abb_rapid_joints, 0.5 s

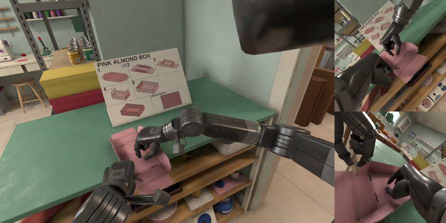R joints 66 35 -58 105 55 -50 13, 559 -24 870, 24 26 -93, 62 70 36, 0, tips 15 35 123, 16 58 126, 6 44 74, -10 40 66, -21 39 60. L joints 52 33 -50 133 23 -81 44, 467 52 879, 31 -15 -94, -85 40 -35, 0, tips 15 -36 124, 16 -58 126, 6 -43 74, -10 -40 66, -21 -39 60. Torso joints 199. Camera 117 113 1319, 74 -42 -52, -53 -85 -7
T_ROB_R: MoveAbsJ [66.0,35.3,-58.1,104.7,55.3,-50.0,13.2], vmax, fine, tool0;
T_ROB_R: g_MoveTo 0.4;
T_ROB_R: Set_thumb [15.2,35.5,123.1];
T_ROB_R: Set_index [16.0,58.2,125.8];
T_ROB_R: Set_middle [6.1,43.6,73.9];
T_ROB_R: Set_ring [-9.9,40.2,66.0];
T_ROB_R: Set_little [-20.9,39.1,59.9];
T_ROB_L: MoveAbsJ [51.7,33.5,-49.6,132.7,23.1,-81.2,44.1], vmax, fine, tool0;
T_ROB_L: g_MoveTo 0.0;
T_ROB_L: Set_thumb [15.0,-35.5,124.2];
T_ROB_L: Set_index [15.8,-57.5,125.6];
T_ROB_L: Set_middle [6.1,-43.5,74.3];
T_ROB_L: Set_ring [-9.9,-40.3,65.9];
T_ROB_L: Set_little [-21.4,-39.2,59.6];
Set_torso [199.0];

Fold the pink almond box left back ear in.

T_ROB_R: MoveAbsJ [65.3,35.4,-58.6,104.5,55.1,-49.9,13.0], vmax, fine, tool0;
T_ROB_R: g_MoveTo 25.6;
T_ROB_R: Set_thumb [16.2,10.5,127.1];
T_ROB_R: Set_index [15.9,58.5,125.8];
T_ROB_R: Set_middle [6.1,43.6,74.0];
T_ROB_R: Set_ring [-9.9,40.4,66.8];
T_ROB_R: Set_little [-20.7,39.1,60.1];
T_ROB_L: MoveAbsJ [56.7,27.0,-50.3,121.2,24.2,-79.0,40.6], vmax, fine, tool0;
T_ROB_L: g_MoveTo 0.1;
T_ROB_L: Set_thumb [14.7,-35.8,124.3];
T_ROB_L: Set_index [16.0,-59.3,125.4];
T_ROB_L: Set_middle [6.1,-43.4,74.3];
T_ROB_L: Set_ring [-10.0,-40.3,66.0];
T_ROB_L: Set_little [-21.2,-39.3,59.7];
